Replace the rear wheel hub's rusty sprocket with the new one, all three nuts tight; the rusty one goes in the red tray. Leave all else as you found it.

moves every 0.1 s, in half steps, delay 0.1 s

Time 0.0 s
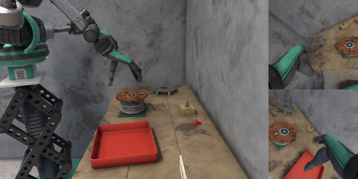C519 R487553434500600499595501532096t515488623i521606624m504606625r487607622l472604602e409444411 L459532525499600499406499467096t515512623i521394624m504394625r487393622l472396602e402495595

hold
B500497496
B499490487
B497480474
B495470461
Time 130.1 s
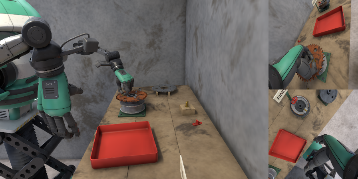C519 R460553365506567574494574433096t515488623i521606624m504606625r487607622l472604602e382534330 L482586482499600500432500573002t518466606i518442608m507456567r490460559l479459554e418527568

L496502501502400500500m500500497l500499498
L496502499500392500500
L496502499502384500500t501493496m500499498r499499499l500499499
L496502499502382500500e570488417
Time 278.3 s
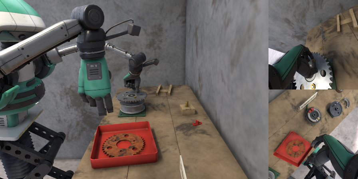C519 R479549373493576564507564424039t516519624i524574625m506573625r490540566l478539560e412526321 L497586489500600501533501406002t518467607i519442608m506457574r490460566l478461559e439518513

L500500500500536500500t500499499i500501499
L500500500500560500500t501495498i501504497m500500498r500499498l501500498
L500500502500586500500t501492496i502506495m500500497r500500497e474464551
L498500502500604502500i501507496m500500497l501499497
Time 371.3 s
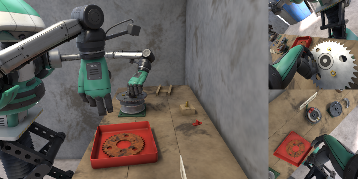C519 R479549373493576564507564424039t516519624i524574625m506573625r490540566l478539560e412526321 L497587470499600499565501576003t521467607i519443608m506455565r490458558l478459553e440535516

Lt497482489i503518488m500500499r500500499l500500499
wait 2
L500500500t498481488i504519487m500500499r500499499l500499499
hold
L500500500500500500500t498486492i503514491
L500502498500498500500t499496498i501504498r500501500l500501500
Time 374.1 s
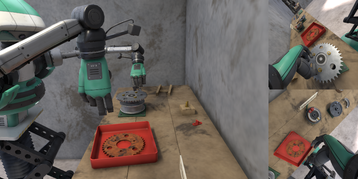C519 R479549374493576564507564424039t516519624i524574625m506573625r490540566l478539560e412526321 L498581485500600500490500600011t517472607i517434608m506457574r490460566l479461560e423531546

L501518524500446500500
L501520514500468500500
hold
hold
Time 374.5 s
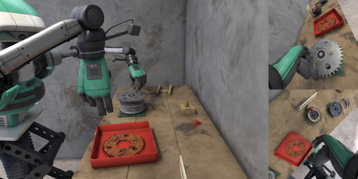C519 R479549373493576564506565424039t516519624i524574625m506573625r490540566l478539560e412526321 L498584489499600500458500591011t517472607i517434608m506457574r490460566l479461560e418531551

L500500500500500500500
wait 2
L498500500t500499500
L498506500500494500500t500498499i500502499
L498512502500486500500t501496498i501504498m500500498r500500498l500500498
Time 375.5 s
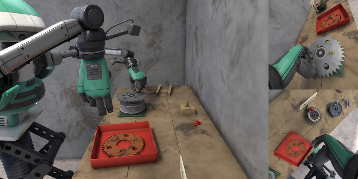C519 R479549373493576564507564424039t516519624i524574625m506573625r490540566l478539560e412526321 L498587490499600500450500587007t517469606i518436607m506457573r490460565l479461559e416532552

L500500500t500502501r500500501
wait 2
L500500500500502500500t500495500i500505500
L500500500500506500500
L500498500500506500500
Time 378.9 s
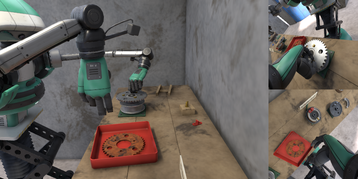C519 R479549373494576564507564424039t516519624i524574625m506573625r490540566l478539560e412526321 L497588490499600500565501576002t520466606i519443608m507456565r490458558l478459553e437535524

hold
Lt500482490i503517488m500500499r500500499
L500500500500500500500t500482489i504518487
hold
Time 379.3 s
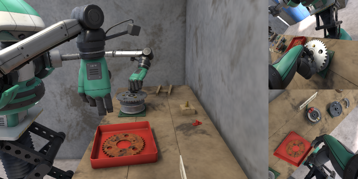C519 R479549373494576564507564424039t516519624i524574625m506573625r490540566l478539560e412526321 L497588490499600500566501575002t519466606i518443609m507456564r490457557l479459552e437535524

hold
Lm500499499l500499499
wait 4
L502500498500496500500t500485492i503515490
L505502495500492500500t500494497i501506496
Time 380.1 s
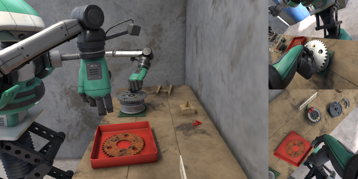C519 R479549373493576564507564424039t516519624i524574625m506573625r490540566l478539560e412526321 L497588490499600500566501575002t519466606i518443609m507455563r490457556l478458551e437535524

L505502495500490498500t500501500i500499500
L505502497500492498500
L503500497t499502500i499498500
Lt500503501i500497500
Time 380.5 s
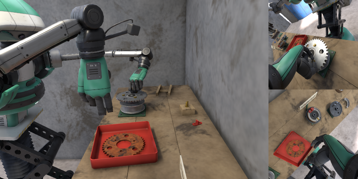C519 R479549373493576564507564424039t516519624i524574625m506573625r490540566l478539560e412526321 L498588489500600500561500579004t519467606i518441609m507455563r490457556l478458551e437535525

L500496500t500506501i499494500m500500501r500500501l500500501
L498494500t499506500i499493500m500501505r500501502l500502503
Lt498502499m500502507r500502506l501503504
Li500498499m500502508r500501505l500501504
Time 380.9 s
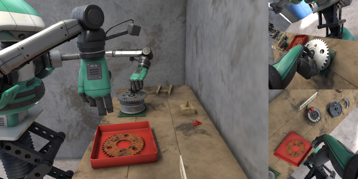C519 R479549373494576564507564424039t516519624i524574625m506573625r490540566l478539560e412526321 L498587489500600500561500579013t518473607i517434608m507456567r490459559l478460554e437535525

Lm500500506r500501503l500500502
Lt500499500m500500504r500500502l500500502
Lr500500502
L500500502500476500500t500495500i500505500m500500502r500501504l501501504
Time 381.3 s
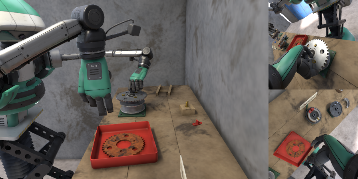C519 R479549373493576564507564424039t516519624i524574625m506573625r490540566l478539560e412526321 L498587489500600500561500579011t517472606i518434608m507457573r490459563l478460557e437535525

L500500502500436500500
L501500504500404500500t500496500i500505500e442498599
L499498504500392500500i501505500
L498498502498398500500t500499500i501505500
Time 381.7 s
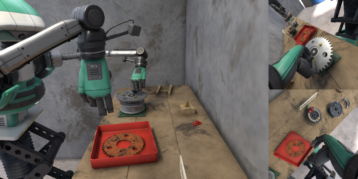C519 R479549374493576564507565424039t516519624i524574625m506573625r490540566l478539560e412526321 L498587490499600501510499600004t517467606i518440608m507457574r490460566l479461560e427535541

L498500500498414500500t500498500i501505500e444488563
L500500500498442500500t500497500i500499500
Lt500497498i500503498m500500499r500500499l500500499
L500500502500496498500t501497498i500503498m500500498r500499498l500500498
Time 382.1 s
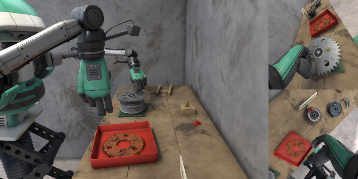C519 R479549373493576564506565424039t516519624i524574625m506573625r490540566l478539560e412526321 L498587490499600500467499595002t517466607i519442608m507456574r490460566l479461560e419533550

L500500500500506498500t501497498i501505498m500500497
L500500500500506500500t501496498i501506498m500500497r500500498l500499498
L500500500500506500500t500495498m500500497r499500498l500499498
L500502500500506500500t500494497i501507497r499500498
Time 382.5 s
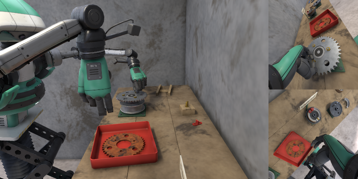C519 R479549373494576564507564424039t516519624i524574625m506573625r490540566l478539560e412526321 L498587490499600500470500596002t518466606i519443608m507456571r491460564l479460557e420533550

L500502500500508500500t500493496m500500498r500499498
L500502500500522500500t500492496i501508496r500499498l500500499
L500502500500540500500
L500502500500544500500t501491495i502509495m500500499l501500499
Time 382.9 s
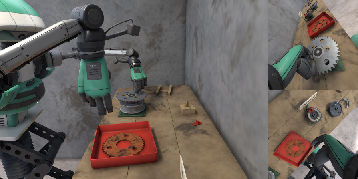C519 R479549373494576564507564424039t516519624i524574625m506573625r490540566l478539560e412526321 L498587490500600500486500599002t518466606i518443608m507456569r490459561l478460556e423534547

L500502500500532500500
L500504500500526500500t500490495i502510495m500500499r500500499l500500499e516498480
L500504500500532500500
L500504500500540500500t500489494i502511494m500500499r500500499l500500499
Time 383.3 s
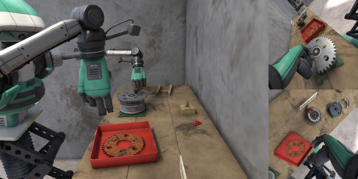C519 R479549373494576564507564424039t516519624i524574625m506573625r490540566l478539560e412526321 L498587489500600500508500600002t518466606i519443608m507456568r490459560l478460555e427535542

L500504500500540500500
L500504500500534500500t500487493i502512493m500500499r500499499l501499499
L498504500500526500500
L498504500500518500500t500486492i501513492m500499499r500499499
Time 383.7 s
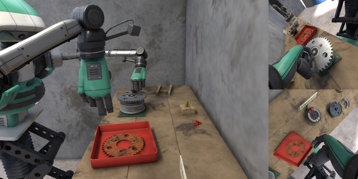C519 R479549373493576564507564424039t516519624i524574625m506573625r490540566l478539560e412526321 L498587489500600499531501595002t519466606i521443608m507456567r490458559l479459554e431536536

hold
Lt501485491i502514491m500500498r500500499l500500499
hold
Lt501484490i503516490m500500499r500500498l500500499
L500500500
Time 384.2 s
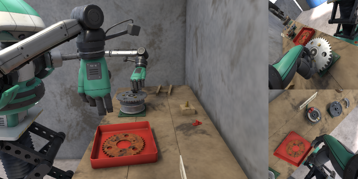C519 R479549373494576564507564424039t516519624i524574625m506573625r490540566l478539560e412526321 L498587489500600499535501594002t518466607i518443608m507456565r490458558l478459553e432536535

Lt502482490m500499499l500500499
Lt501482489i503517489r499499499
hold
Lt501481488i503518488m500500499l500499499
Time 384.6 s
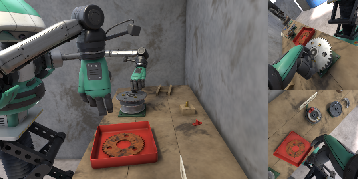C519 R479549373493576564507564424039t516519624i524574625m506573625r490540566l478539560e412526321 L498587489500600500535501594002t518466607i519443608m507455564r490457557l478459552e432536535

L500498500
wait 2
L500500500t502481489i504517489r500500499
L500502500500496500500t501490495i502509495
L502504500500494500500t500501500i501500500r500500501
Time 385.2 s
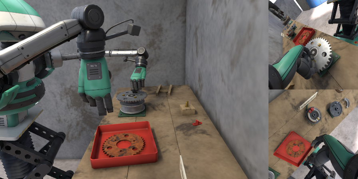C519 R479549373494576564507564424039t516519624i524574625m506573625r490540566l478539560e412526321 L498587489500600500534501594002t518466607i518443608m507455563r490457556l478458551e431536535

L502504500500492500500i500499500r500500501
L500504500500492500500t500502500i499498500
L500502500t500503500i499497500
L500498500t500504500i499496500
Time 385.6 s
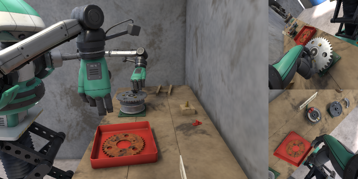C519 R479549373493576564507564424039t516519624i524574625m506573625r490540566l478539560e412526321 L498588489500600500529500596005t518468607i519442608m507455563r490457557l478458551e431536536

L500496500t499505500i499493500m500501504r500500502l500501501
L500494500t499502500m500500506r500500504l501503503
Lm500500506r500502506l501503504
Lt500499500m499500506r500501504l501501506
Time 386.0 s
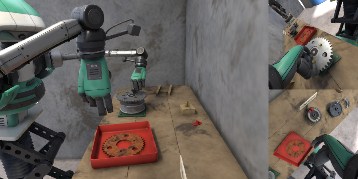C519 R479549373493576564507564424039t516519624i524574625m506573625r490540566l478539560e412526321 L498587489500600500529500596012t517472607i517435608m507456568r490458560l478460553e431536536

Lm499501505
Lr500500502
Lm500500502r500500502l500500502
L498500500t500495500i500505500r500501503
L498502500500498500500
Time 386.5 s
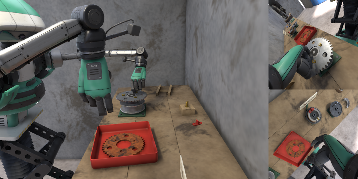C519 R479549373493576564507564424039t516519624i524574625m506573625r490540566l478539560e412526321 L498587489500600500529500596011t517472607i517434608m506457573r490459564l478461558e431536536

L500504500i501506500
L500502500500502500500i501506500
L500502500500504500500i501506500
L500500500500506500500t500504500i500506500
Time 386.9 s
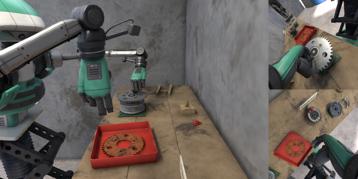C519 R479549373493576564507564424039t516519624i524574625m506573625r490540566l478539560e412526321 L498588489500600500529500596004t517467607i518440608m506456574r490460566l478461559e431536536

Lt500501499i500501499
L500500500502506500500t501497498i501504497m500500499r500500499l501500499
L498502502502506500500m500500498r500500498l501500498
L498500500500510500500t501496499i501505498m500500497r500500497
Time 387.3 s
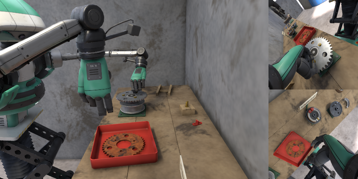C519 R479549373493576564507564424039t516519624i524574625m506573625r490540566l478539560e412526321 L498588489500600500533500594003t518467606i519443608m506456573r490460566l479461559e432536535

L498502500500522500500t500496498i501506497l500500498
L498504500500540500500m500500498r500499498
L498504500500544500500t500495497i501507496
L498504500500532502500i501508496m500500498r500499498l500499499
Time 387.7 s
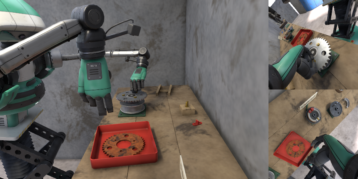C519 R479549373494576564507564424039t516519624i524574625m506573625r490540566l478539560e412526321 L498588489500600500550500586002t519467606i519443608m506456570r490459563l479461557e435536528

L498506500500526502500t499494496i502509495
L498506500500532500500
L498506500502540500500t499492496i502510494m500500499r500500499l501500499
L498504498502540500500
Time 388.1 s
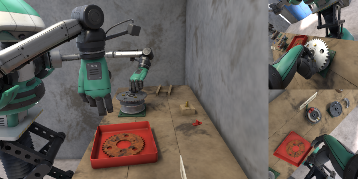C519 R479549373494576564507564424039t516519624i524574625m506573625r490540566l478539560e412526321 L498588489499600499565501576003t519467606i519442609m506456569r490459561l478460556e438536523

L500504498500534500500t499491495i502512493m500500499r500500499
L500504498500526500500
L500504500500518500500t498489495i503513493m500500499r500500499l500500499
hold
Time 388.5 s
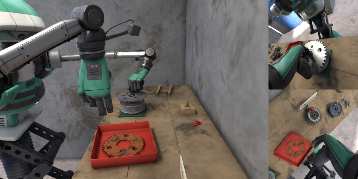C519 R479549373493576564507564424039t516519624i524574625m506573625r490540566l478539560e412526321 L498588489499600500582501558003t520467606i518442608m506456568r490459560l479460555e440536514

Lt498488494i503514492m500500499r500499499
hold
L500504500t498487493i503515491m500500499r500499499l500499499
Lt498490494i502512493r500500499
L500502500502498500500t500496498i501504498l501500500
L500502500502494500500t500501500i500499500m500500501r500500501l500501501
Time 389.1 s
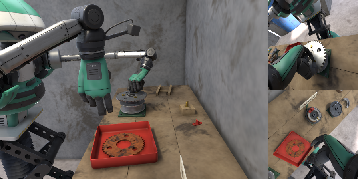C519 R479549373494576564507564424039t516519624i524574625m506573625r490540566l478539560e412526321 L498588489499600500583501556003t519467607i518442609m506456566r490458559l478459553e441536514

L500502500500492500500t500502500r500500501e496494511
L500502500500490500500t500503501i500498500
L500498500t500503500i500497500
Lt500505501i499492500m500500501r500501501
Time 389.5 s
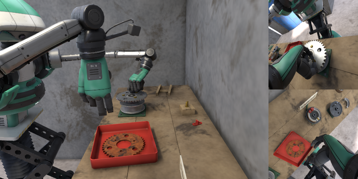C519 R479549373493576564507564424039t516519624i524574625m506573625r490540566l478539560e412526321 L498588489499600500580500560006t520469607i518441609m506456567r490458560l478460554e440535516

L500496500t499503500i499494500m500500504r500500502l501501502
L500496500t498501500m500500505r500500503l501501504
Lt498499499i500499499m500500505r500500503
Li500500499l500500503
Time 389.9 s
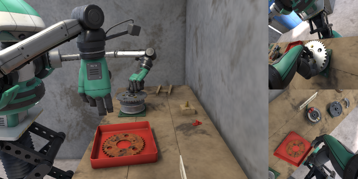C519 R479549373493576564507564424039t516519624i524574625m506573625r490540566l478539560e412526321 L498587489499600500580500561012t519473607i517434609m506456571r490458562l479461556e440535516

Lm500500502r500500502
hold
Lr500501501
L500500502500476500500t500495500i501505500r500501502
L500500502500434500500
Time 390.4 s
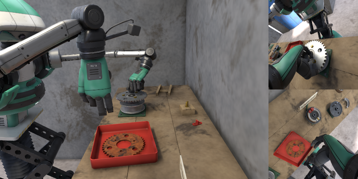C519 R479549373493576564507565424039t516519624i524574625m506573625r490540566l478539560e412526321 L498587489500600501576500565010t517471606i518435608m506456574r490459565l478461559e440535517

L499502504498410500500i500505500
L499500504498414500500t500498500i500505500e448502599
L498498502498440500500t500502500i500505500
L500498498t500504500i501505500
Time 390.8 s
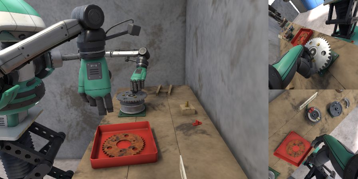C519 R479549374493576564507564424039t516519624i524574625m506573625r490540566l478539560e412526321 L498587490499600501532500595003t517467606i518441608m506456574r490460566l479461559e432536535

L500500498498496498500t500500499i500502498
L500502500500504498500t501496499i501503498m500500499r500500498l500500499
L500500502500506500500m500500498
L500500502500506500500t500496499i500503499m500500497r500500497l501500498
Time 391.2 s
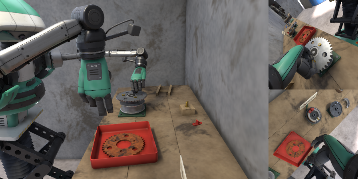C519 R479549373493576564506564424039t516519624i524574625m506573625r490540566l478539560e412526321 L498588489500600500531500595003t518467606i519443607m506456573r490460565l478461559e431536536

L500500500500508500500t500496498i501505498
L500502500500510500500t500495498m500500498r500500498l500499498
L500502500500524500500i501507497m500500498
L498504500500546500500t500494497r500499498
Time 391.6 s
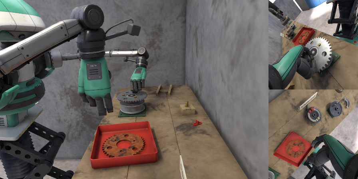C519 R479549373494576564507564424039t516519624i524574625m506573625r490540566l478539560e412526321 L498587489500600500537500593002t518467606i519443608m506456571r490460563l479460557e432536534

L498504498500552500500i501508496l500500499
L498506498500538500500t499493496m500500499
L498506500500526500500t498492496i502509495
L498506500500528500500
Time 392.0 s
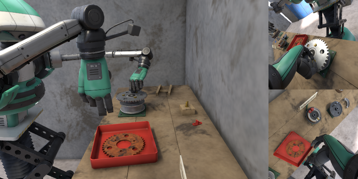C519 R479549373493576564507564424039t516519624i524574625m506573625r490540566l478539560e412526321 L498587489500600499563501578003t520467607i518442608m507456569r490459561l478460555e437536525

L500506500502530502500t497490495i502511494m500500499r499500499l501500499
L500506498502528502500
L500506498500520500500
L500506498500510500500t497488494i503513493m500500498r500499499l500499499
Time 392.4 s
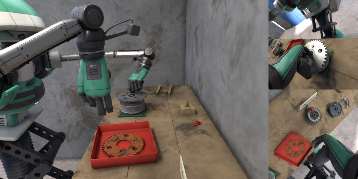C519 R479549373494576564507564424039t516519624i524574625m506573625r490540566l478539560e412526321 L497587489499600500576500565003t521467607i518442608m507456568r490459560l479460555e439536518

hold
Lt497487493i503514491r500499499
hold
Lt497490495i502511494r500500499l500500499
L502504498500498500500t499496498i501504498l500500499
L502504498500494500500t500501500i500499500r500500501l500500501
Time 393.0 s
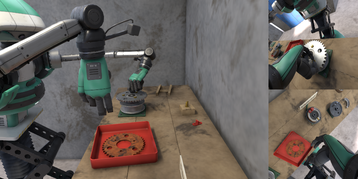C519 R479549373494576564507564424039t516519624i524574625m506573625r490540566l478539560e412526321 L497587489499600500576500564003t521467606i518442608m507456566r490458559l478459553e439536518

L502502498500490500500t500502500r500500501l500500501
L502502498500492500500t500503500i499498500e496494509
L500498500t500503500i499497500
L500496502500498500500t499505501i499493500m500500501r500500501l501500501
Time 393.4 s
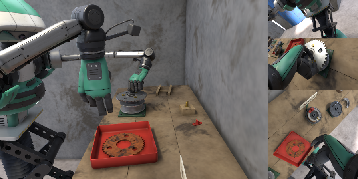C519 R479549373493576564506564424039t516519624i524574625m506573625r490540566l478539560e412526321 L498588489499600500573500568006t521469606i518441608m507456566r490458560l478459554e439536519

L498496500t498503500m500500504r500501503l501501503
L500496500t498501500m500500506r500502503l501502503
Lt498499500i500499500m500500506r500502503l500502503
Lr500501503l500500502
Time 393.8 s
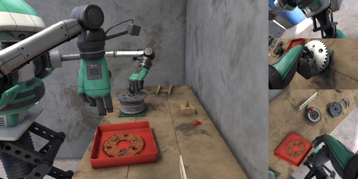C519 R479549373494576564507564424039t516519624i524574625m506573625r490540566l478539560e412526321 L498587489499600500573500569012t519472607i517434608m507456572r490460563l479461557e439535520

Lt499499500l500500502
Lm500500501
Lr500500501
L498492500t499506500i499495500
L498476500t499510501i499491499
L495456503500498500500
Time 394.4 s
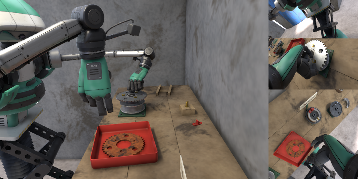C519 R479549373493576564507564424039t516519624i524574625m506573625r490540566l478539560e412526321 L498586489499600500573500569016t517475607i517432608m507456574r490460566l478461559e439534520

L489440506500492500500t499505500
L482438512500468500500
L475450518500432500500e444482607
L466462524498406500500t500500499e420486630
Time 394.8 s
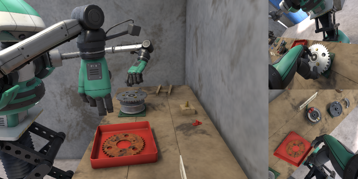C519 R479549373493576564507565424039t516519624i524574625m506573625r490540566l478539560e412526321 L496575490500600501562500579026t516482607i516425607m507456574r490460566l478461559e433530532

L459470527498394500500e400490631
L457472528498392500500e390490614
L455476528498392500500e386492597
L457474528498392500500e386488578
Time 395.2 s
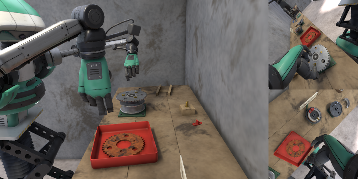C519 R479549374493576564507565424039t516519624i524574625m506573625r490540566l478539560e412526321 L488569496500600501494499600026t516481606i516425607m507456574r490460566l478461559e412528555

L457476528498392500500e393490561
L457474528498392500500e405492543
L457474528498394500500e417494533
L460474525500400500500e439494520
